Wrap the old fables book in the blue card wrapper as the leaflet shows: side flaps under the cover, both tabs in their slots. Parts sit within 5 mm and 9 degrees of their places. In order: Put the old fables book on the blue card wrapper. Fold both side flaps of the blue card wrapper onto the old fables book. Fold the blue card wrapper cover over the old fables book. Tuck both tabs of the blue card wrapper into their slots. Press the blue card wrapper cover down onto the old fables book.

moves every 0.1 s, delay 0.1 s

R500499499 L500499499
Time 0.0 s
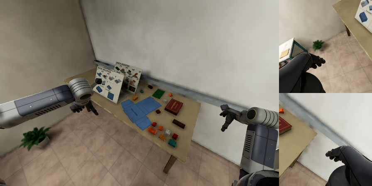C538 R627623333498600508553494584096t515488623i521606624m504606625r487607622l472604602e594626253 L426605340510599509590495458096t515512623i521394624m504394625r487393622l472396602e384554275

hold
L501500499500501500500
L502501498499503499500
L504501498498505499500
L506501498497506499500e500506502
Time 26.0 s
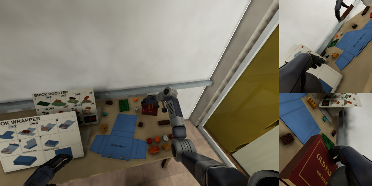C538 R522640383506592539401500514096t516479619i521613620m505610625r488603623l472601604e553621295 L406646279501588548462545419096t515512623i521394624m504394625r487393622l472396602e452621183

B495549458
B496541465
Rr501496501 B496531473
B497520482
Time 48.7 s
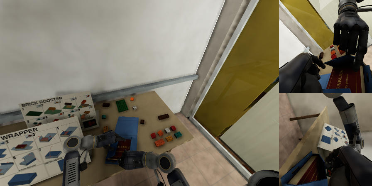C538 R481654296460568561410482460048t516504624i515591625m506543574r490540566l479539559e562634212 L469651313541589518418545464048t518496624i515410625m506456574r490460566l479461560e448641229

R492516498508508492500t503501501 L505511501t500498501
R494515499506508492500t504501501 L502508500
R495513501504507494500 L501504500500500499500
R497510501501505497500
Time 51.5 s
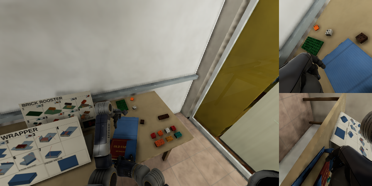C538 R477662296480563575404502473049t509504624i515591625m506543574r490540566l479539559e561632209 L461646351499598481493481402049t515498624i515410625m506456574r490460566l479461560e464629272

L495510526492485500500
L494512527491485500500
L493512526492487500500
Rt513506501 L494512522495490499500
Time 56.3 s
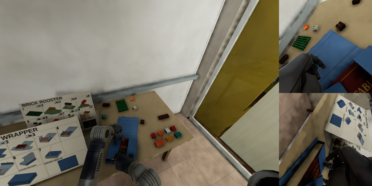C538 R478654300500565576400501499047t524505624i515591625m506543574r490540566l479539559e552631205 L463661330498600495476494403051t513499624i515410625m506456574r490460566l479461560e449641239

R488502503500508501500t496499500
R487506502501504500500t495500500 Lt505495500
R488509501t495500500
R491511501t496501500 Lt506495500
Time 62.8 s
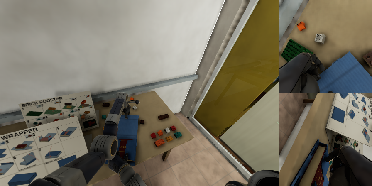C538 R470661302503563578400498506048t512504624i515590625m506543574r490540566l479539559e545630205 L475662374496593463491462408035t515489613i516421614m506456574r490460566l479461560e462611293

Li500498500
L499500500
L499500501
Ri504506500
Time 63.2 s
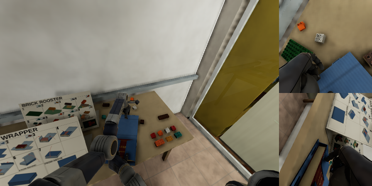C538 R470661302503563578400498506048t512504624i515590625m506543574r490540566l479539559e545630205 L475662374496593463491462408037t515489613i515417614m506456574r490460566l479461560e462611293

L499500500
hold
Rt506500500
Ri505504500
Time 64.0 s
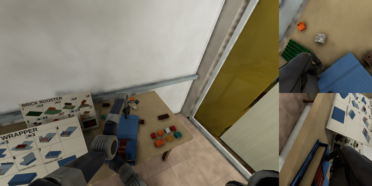C538 R470662302503563578400498506050t512503624i515592625m506543574r490540566l479539559e545631205 L475662374496593463491463408037t515489613i515417614m506456574r490460566l479461560e462611293

L499516502
Ri505501501 L500515499
Rt505502500i504503500 L500511494
Rt504506500i502497500m500500499r500500499 L499506488
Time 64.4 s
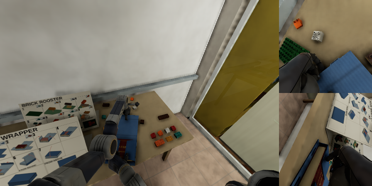C538 R469662302503563577400498506050t512503624i515592626m506543574r490540566l479539559e545630205 L475669374496593463491463408037t515489613i515417614m506456574r490460566l479461560e461612292

Rt504511501i501491501m500500497r500500497l500501498 L498502486503502499500
Rt504514501i502487501l501500497 L497501488509505498500m500500501
Rt505511501i503489501m500500497r500500497l501500497 L497501490514507498500e499530467
Rt505505500i503492500m500500497r500500497l501500497 L498502493517506497500
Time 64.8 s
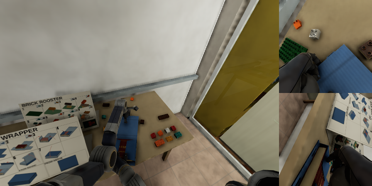C538 R469662301503563577400498506040t510510625i512588626m506543572r491540563l479539557e545630205 L474669369496596472485472405037t515489613i515417614m506456574r490460566l479461560e461620285

Rt505501500i503496500m500500497r500500497 L498502495518504497500
Rt505498500i503498500m501500497r500500497l500500498 L499502496517502497500
Rt505497500i503499500m501500497r499501498l500501498 L499503496517501496500
Rt505495500i503500500m500501498l500501499 L499504496518500496500t499501501i500503500
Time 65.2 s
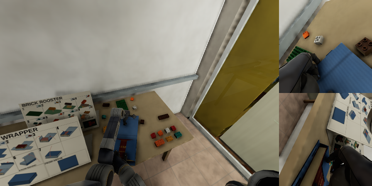C538 R469662302503563577400498506039t510511624i512588625m507543567r490540560l479539554e545631205 L474669369500600502480502402038t516488612i515415615m506456575r490460566l479461560e458633267

Ri503501501m500500501r499501501l500501501 L499505494519500496500
Rt505494501m500500503r500501502l500500502 L499504491519500495500t498502502i500503499
Ri503502501m500500503r500500503l500500502 L499503488518500496500t499504503
Rm500500503l500499502 L498504486514500497500
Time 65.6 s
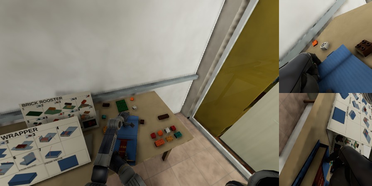C538 R469662302503563577400498506043t510508625i512588625m507544569r490541561l479540555e545631205 L474668367505596528481529406031t514482611i515416615m506456575r490460566l479461560e454639252

Rt505496500r500500502l500499502 L498505484508500498500t500510503
Rm500500502r500500502 L499507482t501514503i501506498
Rt505496500l501500501 L499508484t501515503i501509498
Ri503502500m500500501l501500501 Lt501516503i501511498
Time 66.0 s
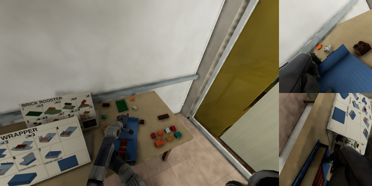C538 R469662301503563577400498506044t510507624i512589625m507544571r490540564l478539557e545630205 L473667362507593535481536408034t514482613i515411615m506456575r490460566l479461560e452640245

Rm500500501r500500501 Lt501517502i501511498
Rl500500501 Lt501515501i501511498
Lt502512500i501510498
Rm500500501
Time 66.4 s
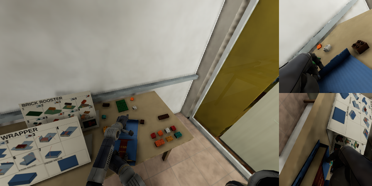C538 R469662302504563577400498506044t510507624i512589625m507544572r490540565l479539558e545630205 L473668361507593535481536409040t514491614i515416614m506456575r490460566l479461560e451640244

Lt502508500i501508499
hold
Lt501506499
Lt501505499
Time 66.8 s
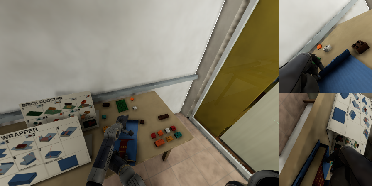C538 R469662302504563577400498506044t510507624i512589625m507544573r490540565l479539558e545630205 L473668361507593535481536409040t515493614i515419614m506456575r490460566l479461560e451640244

Lt501504499
Lt501503499i501505500
hold
hold
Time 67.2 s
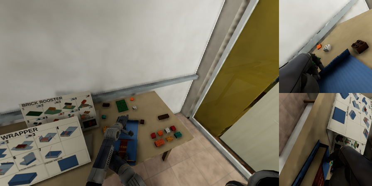C538 R469662302504563577400498506045t510507624i512589625m507544573r490540565l479539558e545631205 L473668361507593535481536409041t515493612i515419614m506456575r490460566l479461560e451640243

L506488504496500501500t501505503i501501507
L512471511492500501500t502512508i500491513
L511464523492500501500t500516510i501483509
R502507500 L505467533493500502500i502487503
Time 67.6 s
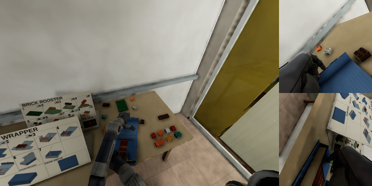C538 R470662302504563577400498506045t510507624i512589625m507544573r490540565l479539558e545631206 L476660364506596529481529406054t517502619i515411625m506456575r490460566l479461560e453639249

L503473540494500501500t499507502i500489498
L503481544495500501500t499502500i499492498
L502492545497500501500
L503503543498500500500
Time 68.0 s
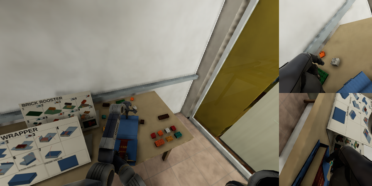C538 R470662302504563577400498506045t510507624i512589625m507544573r490540565l479539558e545630205 L478650382504598520480520404071t515512623i515396624m506456575r490460566l479461560e460630271

L502517533499500500500i500499500
L501528520499500501500
L500532504
L499528491
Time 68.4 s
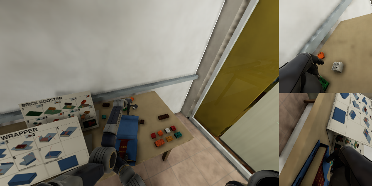C538 R469662301504563577400498506045t510507624i512589625m507544573r490540565l479539558e545630205 L479660393503599517480517404072t515512623i515394624m506456575r490460566l479461560e460621284

L499519484500500500500
L499507482498500500500
L499498483496500501500
L499491485494500501500
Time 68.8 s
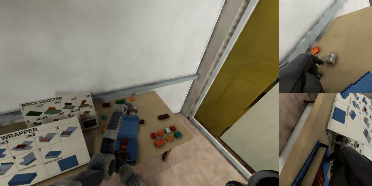C538 R470662301504563577400498506045t510507624i512589625m507544573r490540565l479539558e545630205 L478664386503599514480514403072t515512623i515394624m506456575r490460566l479461560e460626278

L499482486491500502500
L499476485489500502500t501503499e507492508
L499472482489500502500t501505499
L499471477489500502500t501506498
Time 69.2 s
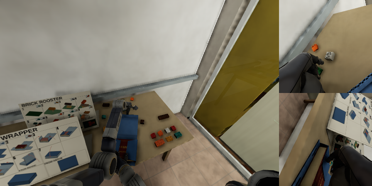C538 R469662301504563577400498506045t510507624i512589625m507544573r490540565l479539558e545630205 L478656380500600501480501402068t514508624i515394624m506456575r490460566l479461560e461624280

L499470471491500502500
L498469465493500502500t502504499
L497472460495500501500
L497477456496500500500
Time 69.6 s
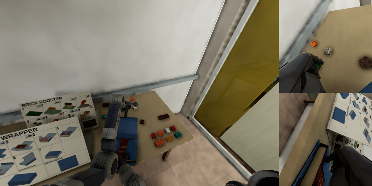C538 R470662301504563577400498506045t510506624i512589625m507544573r490540565l479539558e545630205 L477641364498599489480489403071t515512623i515394624m506456575r490460566l479461560e463625278

L497484453499500500500t501504499
L497489455502500500500
L498494471
hold
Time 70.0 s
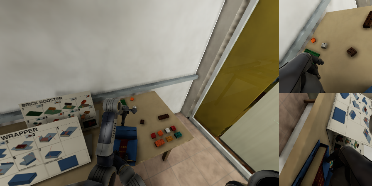C538 R470662302504563577400499506045t510506624i512589625m507544573r490540565l479539558e545630205 L475636347498600490480490402072t516512623i515394624m506456575r490460566l479461560e461631269

hold
Lt500503499
L500500499500500500500
L500500499
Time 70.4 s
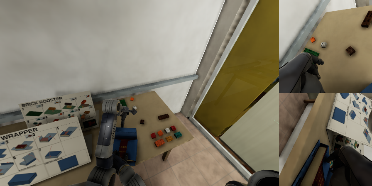C538 R470662301504563577400498506045t510506624i512589625m507544573r490540565l479539558e545630205 L475636346498599490480489403073t516513623i515394624m506456575r490460566l479461560e461631269

Lt500502499
Re507506509
Re514510516
Re516510519
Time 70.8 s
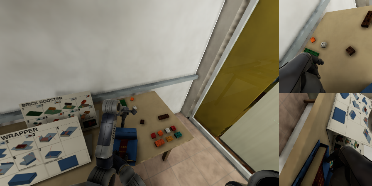C538 R470662302504563577400498506045t510506624i512589625m507544573r490540565l479539558e548632208 L475636346498599490480490403072t515513623i515394624m506456575r490460566l479461560e461631269

Re515509519
Re514509520
Re512508518 L499500496501500500500t500502500
R501506500 L498499483503500499500
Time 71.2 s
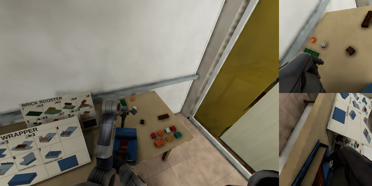C538 R469662301504563577400499506045t510506624i512589625m507544573r490540565l479539558e554636215 L475636346498600490480490403073t515513623i515394624m506456575r490460566l479461560e461632268

R501505500499501498500 L498499469505500499500
R501504500501501498500 L497502464507500499500
R501502499504501498500 L497506466506500498500
R502499497509501498500 L498512471502500499500t500501500
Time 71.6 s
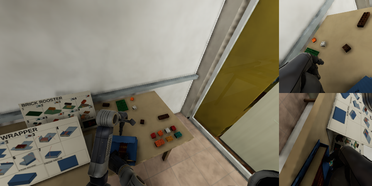C538 R470662302504562579400499506046t511506624i513589625m507544573r490540565l479539558e555636216 L475636334499600499480498402073t515513623i515394624m506456575r490460566l479461560e458637257

R501497491512501498500 L498516475498500500500
R501496477511500499500i501501500 L499519478496499501500
R500495463507500499500 L498522482494498501500
R498495457502500499500 L498525485492498502500
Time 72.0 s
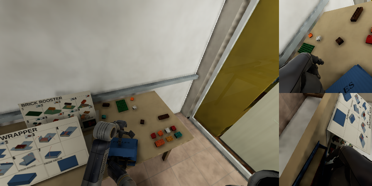C538 R470660295506549587400500507048t514504625i514591625m507544573r490540565l479539558e553630203 L474643323499600495481495402072t515513623i515394624m506456575r490460566l479461560e453640244

R497496460497500500500e504477474 L498527488492498502500
R499498475494500501500e509492492 L499527491493498501500t500499500
R501499491492500501500t501499500i500499500m500500501r500500501l500500501 L499526493493498501500
R502500505491501500500 L499524494494499501500t501496502
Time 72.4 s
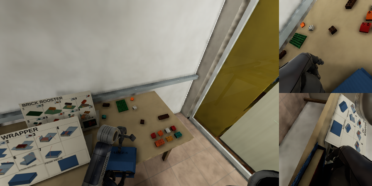C538 R469659280505555583400500506049t515504625i515591625m507544573r490540565l479539559e553620191 L473655319497598481485481403077t514517620i515394624m506456575r490460566l479461560e451641241

R501502512491501500500r500500501l500500502e498514515 L499521495497499501500t502494503
R500505515e499514516 L498515495t503491504
R501507518498500501500e500514517 L499510495t503488505
R503510521 L499508495502501500500t504486505
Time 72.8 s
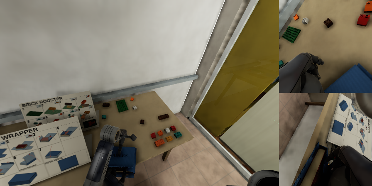C538 R469661285505561579400500506050t515503625i514591625m507544574r490540566l480539559e552624196 L473659318497597476486476404077t513517621i515394624m506456575r490460566l479461560e450641241

R503511522t499500500 L499509495t505488504
R503510522 L498511495t506492502
R504511521t505501500i504499501r500500501l499500501 L498513494t507497501
R504514519t507502500 L498516494t508502500
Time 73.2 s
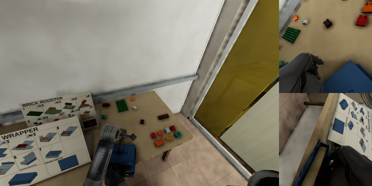C538 R468663289502559581400498504052t509501624i512593624m507544574r490540566l479539560e553627200 L473659318496597475485475404060t512500625i515394624m506456575r490460566l479461560e450641242

R504516516t509502501i505497502 L498516496t508508499
R505518514t510503501i506496501l499501501 L499513498t507510498
R505520514t513503501i507495501l500501500 L499514498t507508498
R505521514t514504501 L498513498t507505499
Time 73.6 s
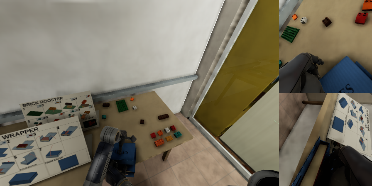C537 R468663291501558581400496504053t507501623i511594624m507544574r490540566l478539560e553628202 L473661318496597476485476404069t515510623i515394624m506456575r490460566l479461560e449641241

R505521514t517504501i508493502r500501501l501500499 L498512498t506503500
R506522514t519504502 L498512498
Rt520504502i509492503 L498513498
R506522513t522504502i510491503 L498514498
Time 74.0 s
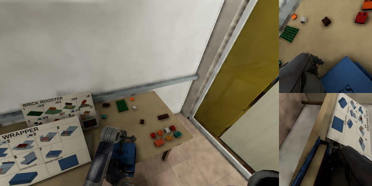C537 R468663292501558582400496504052t507502623i511594624m506544574r490540566l479539560e553629204 L473662318496597476485476404073t515514622i515394624m506456575r490460566l479461560e449641241

R505522511t523505501 L498516498t505500500
R505522508t525505501i511490502m499500501 L498516498
R505521504i511489502 L497514498t506497502
R505520500t526505501i512488502r501501501 L497508499t506495502
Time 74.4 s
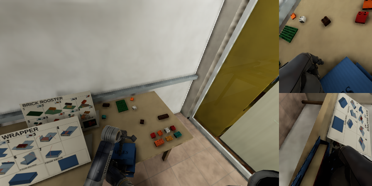C538 R468663292501557582400496504051t507503624i512594625m506543574r490540566l479539560e552628202 L473662318496597475485475404077t515518621i515394624m506456575r490460566l479461560e449641241

R504518496t526505500 L498502501t506493503
R503516492t526505500i512486502 L499497502t504491503
R503515490m501500500 L499493503t503490503
Rt525503499i512487501 L500494503t502490503
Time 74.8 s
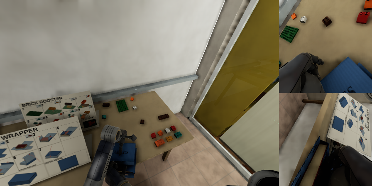C538 R469662289503558582400497506047t511506624i514591626m506544575r491541567l479539559e552626198 L473660318496597476485475404073t519514623i515394624m506456575r490460566l479461560e450641241

R503517495 Lt502493502
Rt523501499r500500499 Lt501495502
Rt522500499l500499500 Lt500495501
Ri509494500 Lt498496501
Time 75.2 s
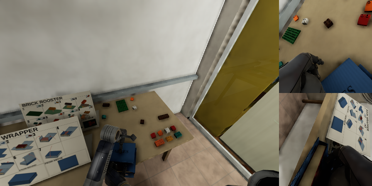C538 R469661289503558581400497506044t513506624i516586626m506544575r491541566l479539559e552626198 L473660319496597477485477404071t519511624i515394624m506456575r490460566l479461560e450641241

Rt522499500i509495501r499499500
Ri508496501 Lt497496501
Rt521498499i508497501
R503516497t521497499i508498501l500500501 L499501501500500497500t497497500
R503511499i508499501 L499501501500500493500t496497500
